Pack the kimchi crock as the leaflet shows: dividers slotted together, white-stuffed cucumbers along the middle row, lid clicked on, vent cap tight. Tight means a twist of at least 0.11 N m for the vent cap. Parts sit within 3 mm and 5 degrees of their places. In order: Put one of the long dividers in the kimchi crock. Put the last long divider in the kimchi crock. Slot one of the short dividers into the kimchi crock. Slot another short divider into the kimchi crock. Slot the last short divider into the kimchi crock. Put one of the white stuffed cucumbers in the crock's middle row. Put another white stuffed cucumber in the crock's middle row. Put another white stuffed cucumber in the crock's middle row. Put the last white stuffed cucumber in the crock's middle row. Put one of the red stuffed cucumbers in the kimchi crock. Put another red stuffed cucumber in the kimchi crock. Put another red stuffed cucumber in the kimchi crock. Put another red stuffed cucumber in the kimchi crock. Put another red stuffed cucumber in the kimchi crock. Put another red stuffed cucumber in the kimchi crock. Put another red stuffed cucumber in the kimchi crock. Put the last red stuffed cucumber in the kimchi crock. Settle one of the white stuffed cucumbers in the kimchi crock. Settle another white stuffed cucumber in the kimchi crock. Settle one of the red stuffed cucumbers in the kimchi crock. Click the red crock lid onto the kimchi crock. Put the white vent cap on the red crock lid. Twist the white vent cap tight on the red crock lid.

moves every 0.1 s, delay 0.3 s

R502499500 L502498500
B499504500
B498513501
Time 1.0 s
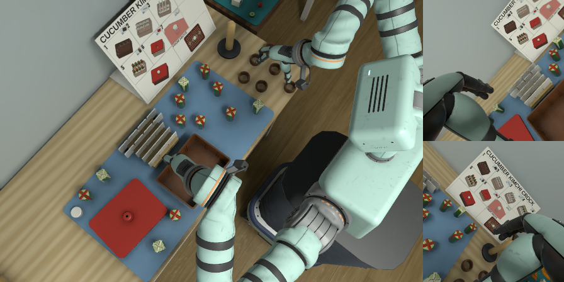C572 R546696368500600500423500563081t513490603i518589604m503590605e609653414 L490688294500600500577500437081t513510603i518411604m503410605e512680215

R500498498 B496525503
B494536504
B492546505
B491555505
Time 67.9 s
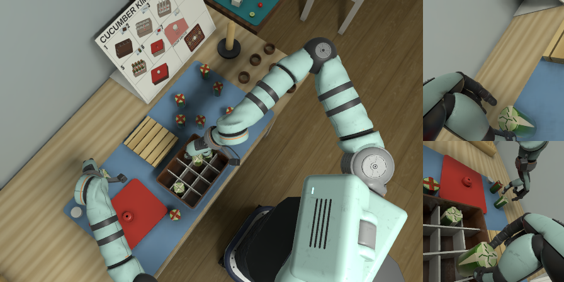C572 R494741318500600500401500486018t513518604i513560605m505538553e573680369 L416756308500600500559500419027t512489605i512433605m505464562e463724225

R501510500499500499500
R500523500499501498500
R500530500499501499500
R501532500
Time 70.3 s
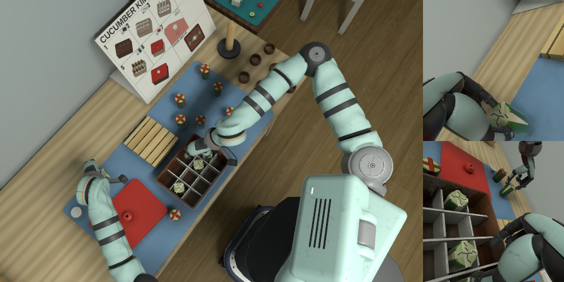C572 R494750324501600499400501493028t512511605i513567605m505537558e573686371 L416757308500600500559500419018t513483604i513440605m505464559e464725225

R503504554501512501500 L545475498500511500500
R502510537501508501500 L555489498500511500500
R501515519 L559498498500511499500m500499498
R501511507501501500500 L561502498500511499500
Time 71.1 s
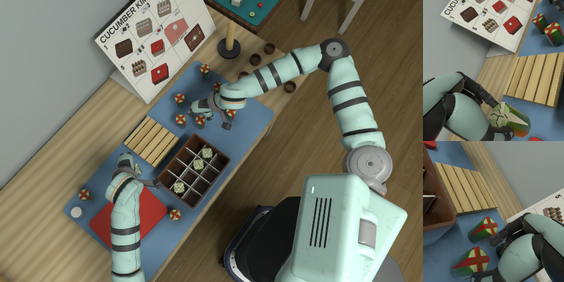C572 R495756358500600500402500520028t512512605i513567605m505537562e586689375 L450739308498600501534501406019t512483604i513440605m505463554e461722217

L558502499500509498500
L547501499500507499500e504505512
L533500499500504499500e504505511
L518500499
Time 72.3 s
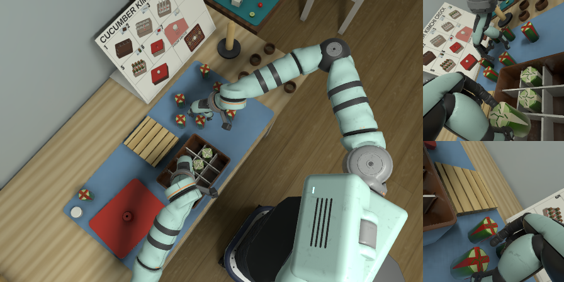C572 R495756358500600500402500520028t512512605i513567605m505537562e586689375 L487744308500600500514500401019t512483604i513440605m505463553e463726221

L501517499
L501508499500500500500
hold
hold
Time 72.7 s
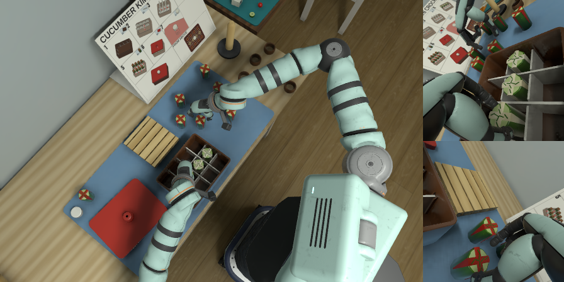C572 R495756358500600500402500520028t512512605i513567605m505537562e586689375 L486757308500600500514500401019t512483604i513440605m505463553e466735218

hold
R500507499t500505500i500495500 Lt501495499i501505499
R500514499 L500498499t501500500i500501500
R501510499t500505500 Lt500501500i500499500
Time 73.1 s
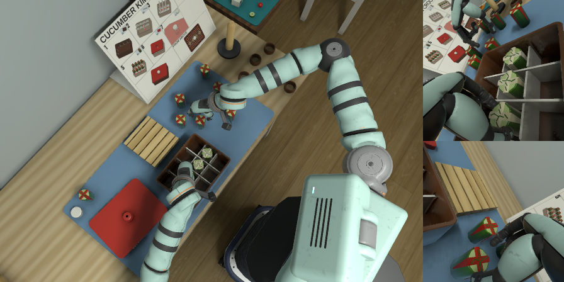C572 R495756358500600500402500520028t512512605i513567605m505537562e586689375 L487758308500600500514500401019t512483604i513440605m505463553e467736218

R501503499t500505500i500495500 Lt500501500i500498500
Rt500505500 Lt500502500i500498500
Rt500501500i500499500 L501497499t500503500i500497500
Rt501505499i501496499m500500499 L500487499t500504500i500497500
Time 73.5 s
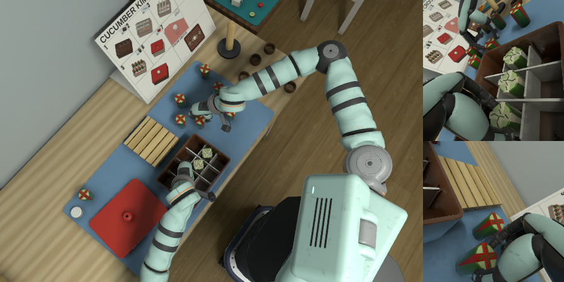C572 R495760358500600500402500520021t512516605i513563605m505537562e585692375 L486758308500600500514500401021t513484604i513439605m505463553e467736217

R501497499t501508498i501492498m500500497 L498476497t500503500i500497500m500500501e495489503
R501487499 L487473484500499500500m500501505
R500474498500499500500t501509498i501491498m500500497 L475475471500497500500i500498500m500500505
R500459496500497500500m500500497 L467481462500497500500m500500505
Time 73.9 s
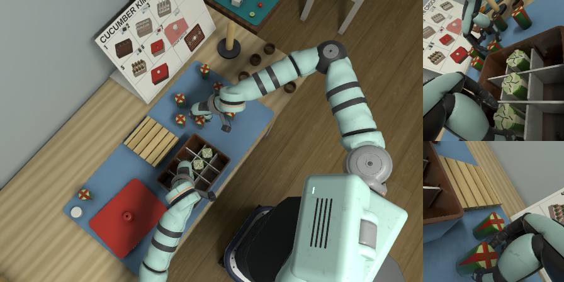C572 R495760358500600500402500520019t512517605i513562605m505537562e585692375 L486755308500600500514500401026t513487604i513435605m505463553e466735218

R501451492499495499500 L463486458500497500500m500500505
R501460474499493499500t500509499m500500497 L463488457499497500500e500490455
R501475456499491499500 L465489460499497500500e503492460
R501488447499490499500i500491499m500500498 L472492469
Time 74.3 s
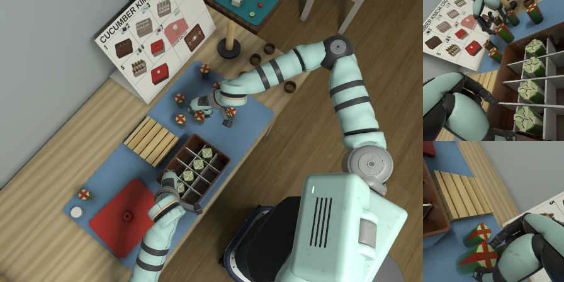C572 R495748357500600500401500517018t513518604i513561605m505537558e587686375 L474746295500600501518501402027t513488604i513433605m505463559e463728207

R501498442499491499500t501509498m500500498 L480494479
R502502441499491499500 L490496489499499500500
R502502441498491499500
R502501442498492499500m500501498
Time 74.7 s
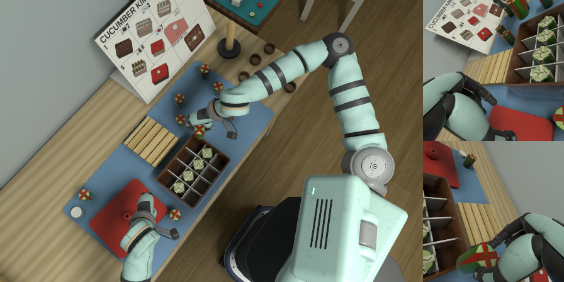C572 R495739338501600499400501503018t512518605i513561605m505537555e584680373 L461742280500600501521501402027t513488604i513433605m505463562e464724189

R503501445499493499500
R503501455499495499500
R502500469499497500500
R501499485
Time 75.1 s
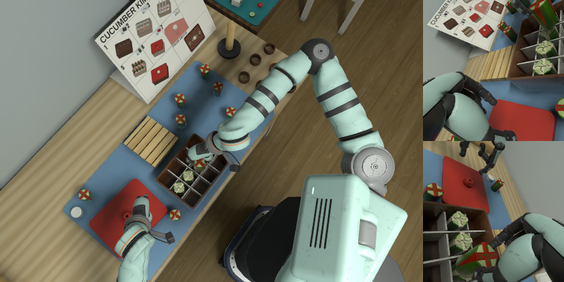C572 R496740312503600498400503491018t513518604i512561605m505537553e571680368 L459742278500600500522500402027t513488604i513433605m505463562e464722186

hold
hold
hold
hold
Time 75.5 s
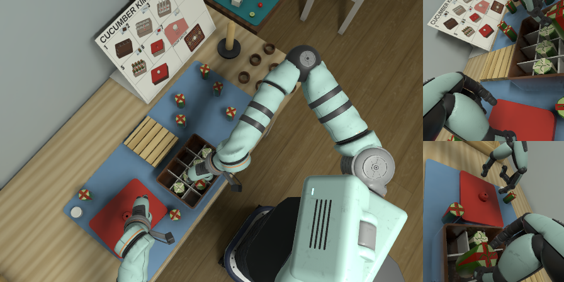C572 R496741301504600497401503487018t513518604i512561605m505538553e562679363 L459742278500600500522500402027t513488604i513433605m505463562e464722186

hold
R502511501499498501500
R503523502498497501500
R502530502
R501532501t500509498
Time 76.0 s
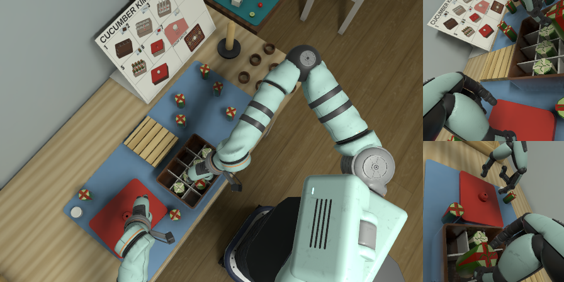C572 R496741301504600497401503487018t513518604i512561605m505538553e562680363 L459742278500600500522500402027t513488604i513433605m505463562e464722186

R502526500
R502517499500500501500
R501508499
R501501500
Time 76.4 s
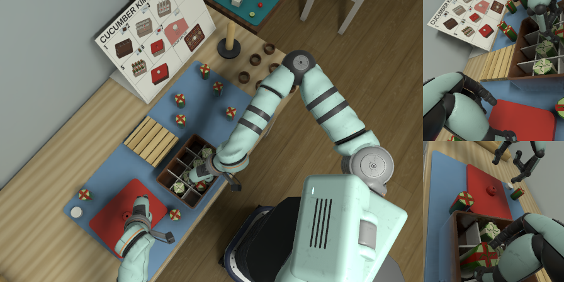C572 R497754301503600495401502484018t513518604i512561605m505538553e561689365 L459742278500600500522500402027t513488604i513433605m505463562e464722186

hold
L501499500
Rt500506499i502493499 L503500500
Rt500502500i501498500 L512504499
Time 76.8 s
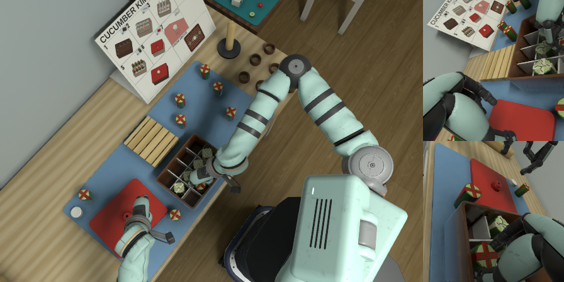C572 R497758301502600495401502484018t512518604i512560605m505538553e561692365 L459741278500600500522500402027t513488604i513433605m505463562e464722186

Rt500499500i500501500 L523510499
Rt500499500i499501500 L535518498
Rt500498500i499502500 L542523498
Rt500498500i500502500 L532523498
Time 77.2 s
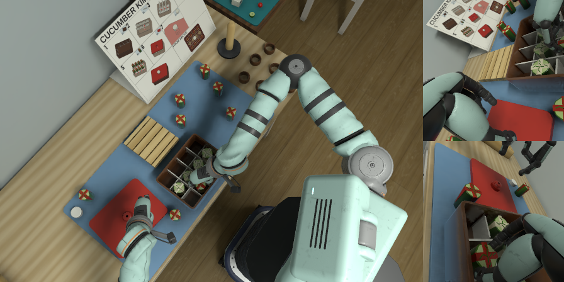C572 R497758301502600495401502484019t512518604i513561605m505538553e561692365 L461743278500600500522500402027t513488604i513433605m505463562e464723186

R501497500t500495500i500506500m500500501 L517520499e508520500
R501485501m500499505 L507512500
R499474506500501500500i500503500 L503503500500500500500
R493477525501503500500m500500505
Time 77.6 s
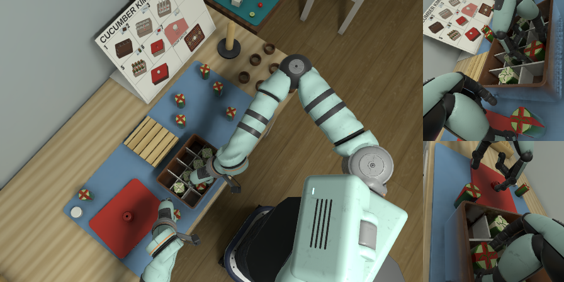C572 R497758301502600495401502484022t512515604i512563606m505538553e561692365 L476752277500600500522500402027t513488604i513433605m505463562e466729185

R486486546501504501500m500500505
R483494558501505501500m500500505
R482499561502506501500
R482501560502506501500
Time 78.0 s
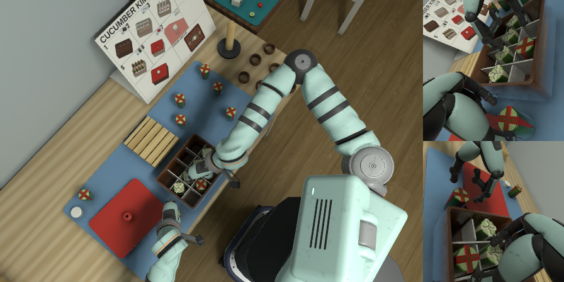C572 R495751306502600496401502486028t512511604i512567606m505537557e564687366 L477756277500600500522500402027t513488604i513433605m505463562e468732185

R482501559502505501500
R482501560502505501500
R483503556502505501500
R488510540502503501500
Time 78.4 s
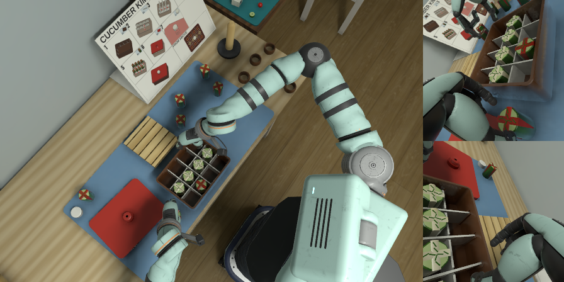C572 R486750332501600497400501494028t512511604i512567606m505537562e572687370 L477756277500600500522500402027t513488604i513433605m505463562e468732185

R494515522
R498510509
R500503502501501500500
R501499499
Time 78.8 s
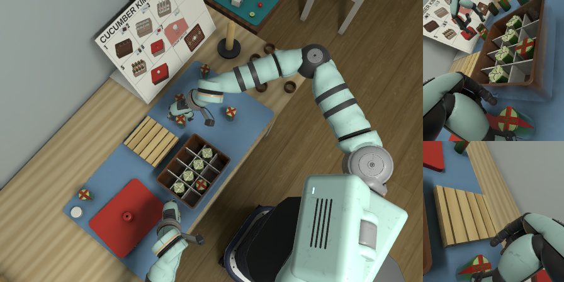C572 R479752354500600499400500500028t512511604i512567606m505537562e572690371 L477756277500600500522500402027t513488604i513433605m505463562e468732185

hold
L501500500t500497500i500503500
L501508500t500495500i500505500
L501514499t500495500
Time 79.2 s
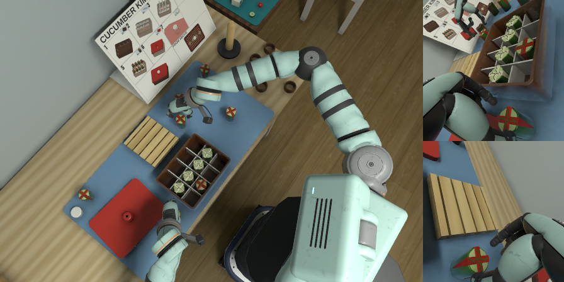C572 R478756358500600500400500501028t512511604i512567606m505537562e572692371 L477756277500600500522500402027t513488604i513433605m505463562e468732185

L501510499t500495500i500505500
Lt500496500i500505500
Lt499500500i500501500
Lt500496499i500504499m500500499
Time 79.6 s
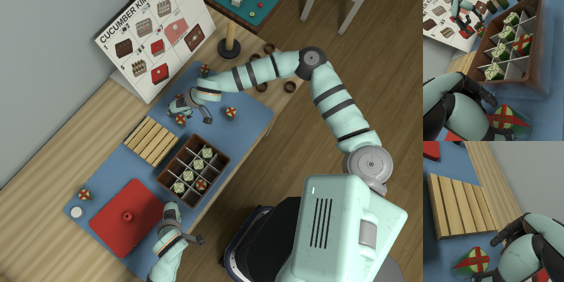C572 R478756358500600500400500501028t512511604i512567606m505537562e571692371 L477759277500600500522500402022t513485604i513437605m505463562e469734184

Lt501492498i501508498m500500497
L500497500t501491498i501509498
L501487499t501491499i501509499m500500497
L501474500m500500497
L503459502499502500500
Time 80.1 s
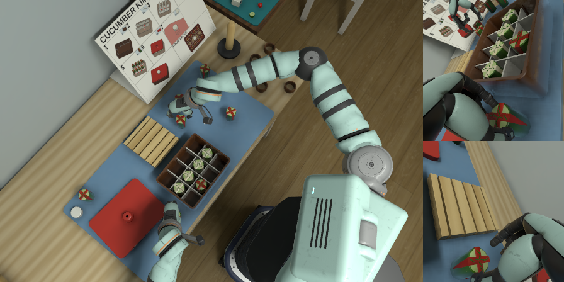C572 R478756358500600500400500501028t512511604i512567606m505537562e571692371 L477760277500600500522500402019t513483604i513439605m505463560e470735184

L507451507497503500500m500500497
L519463520496504499500
L529481533496504499500e489490554
L528494532498503499500m500500498e496501550
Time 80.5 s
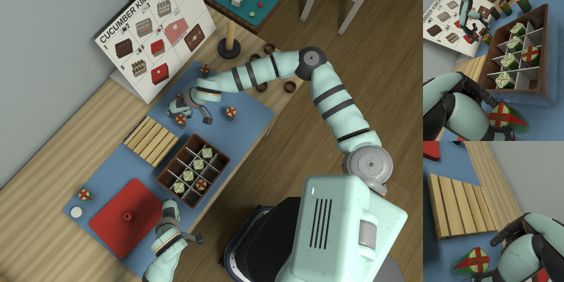C572 R478756358500600500400500501028t512511604i512567606m505537562e571692371 L478747278500600499520499402018t513483604i513440605m505463557e466727186

L522499523499502500500
L512500511
Lm500499499
hold
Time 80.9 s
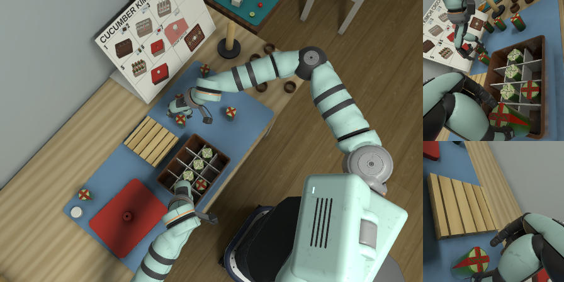C572 R478756358500600500400500501028t512511604i512567606m505537562e571692371 L488741290501600493516493401018t513483604i513440605m505463555e460720205

hold
L500510499501502501500
L500522499502503502500
L501528498502502501500
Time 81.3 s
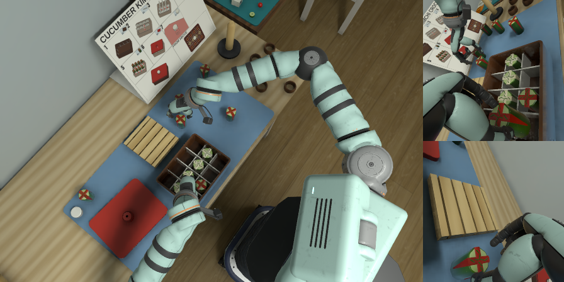C572 R478756358500600500400500501028t512511604i512567606m505537562e572692371 L490741292500600493515493401019t513483604i513440605m505463553e460720210

L501529498
L501524499
L501516500
L501507500
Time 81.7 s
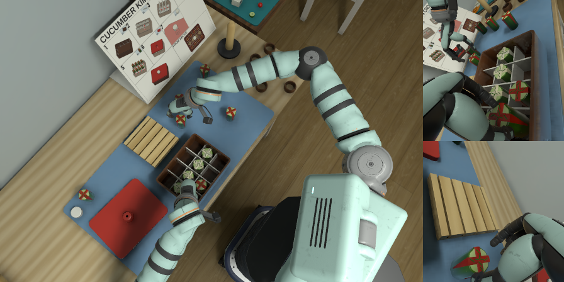C572 R478756358500600500400500501028t512511604i512567606m505537562e572692371 L490751292499600495512496401019t513483604i513440605m505462553e462727207

hold
hold
R501507499t500503500i500497500 L501499499t500493499i501507499
R501515499t500505500i500495500 L501499499500500501500t500498500i500502500e502504501
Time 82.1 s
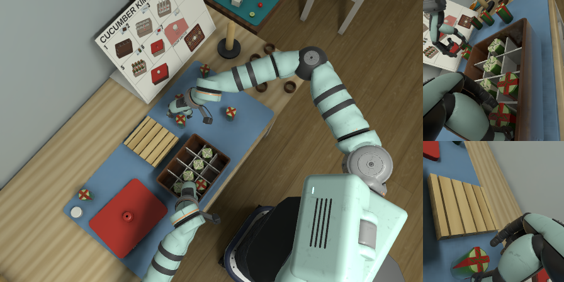C572 R478756358500600500400500501028t512511604i512567606m505537562e572692371 L490758292499600496512496401019t513483604i513440605m505462553e465733205

R501511499500500501500i500495500 Lt500501500i500499500
Rt500505500i500494500 Lt500501500i500499500
Rt500504500i500494500 Lt500502500i500498500
Rt500499500i500496500 L501496499t500502500i500498500
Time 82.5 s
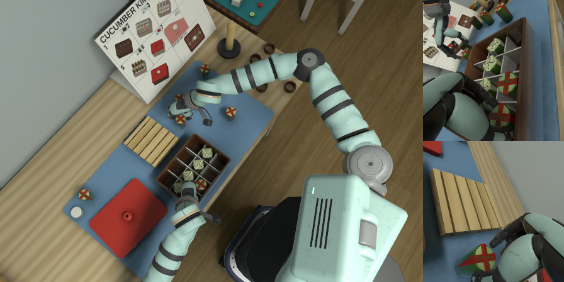C572 R478760358501600500400501501025t512513604i512565606m505537562e571694371 L489758292498600496512496401019t513483604i513439606m505462553e465734205

Rt501503500i501495499 L499485499t500505500i500495500m500500501
R501496499t501508499i501492498m500500497 L494475500m500501505
R501487499t501511498i501491498 L474479500501499500500t500503500m500501506
R501475499t501512498i501491498 L452488500m500501506e498495487
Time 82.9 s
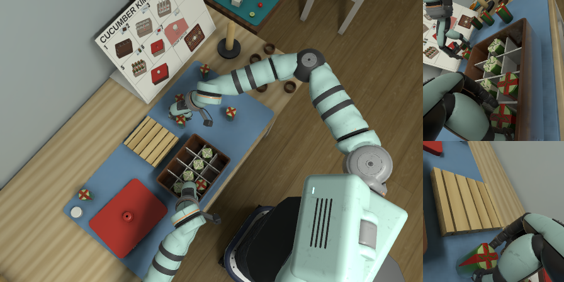C572 R478761358500600500400500501021t512516605i512561606m505537562e571695371 L490757292498600496512496401023t513485605i513437606m505462553e465734205

R501461497500498500500i501491498m500500497 L441495499501499499500m500500505e501500488
R500452492501496500500i501490498e500466495 L439498499501498500500e501501492
R501459475501495501500m500500497e495464491 L439500500501498500500
R501474456501494501500e491476490 L439501500
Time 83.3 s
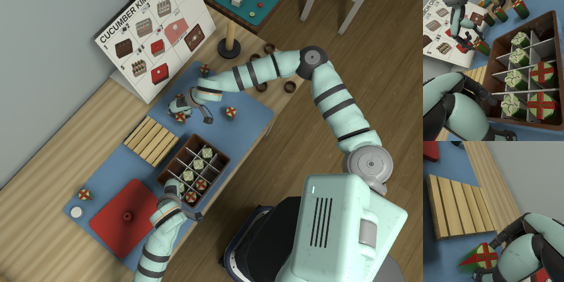C572 R478753358500600500400499501019t513517604i513559605m505537559e572692371 L475750292499600496513496401028t513489605i513433606m505464560e463728203

R501489446501494501500m500500497 L438500500501498501500
R501499442501495501500 L438500500502498501500
R501503442500495501500 L439501500502498501500
R501502445500496501500t500510498m500500498 L439500501
